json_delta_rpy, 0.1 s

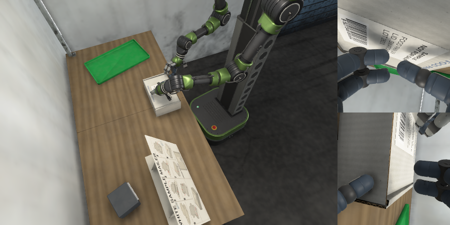R 469 -110 84, 88 33 -34, 32 12 94, 42, tips 0 -30 129, 12 29 131, -12 29 131. L 567 -45 99, -12 -70 -71, 98 2 -18, 7, tips 0 12 130, 12 -13 132, -12 -11 130. Base. Camera 868 704 1114, -22 -47 -86, -87 50 -5

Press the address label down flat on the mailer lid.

{"right": {"grip": 0.34}, "left": {"position": {"x": -1.0, "y": 1.4, "z": -6.2}, "grip": 0.05}}
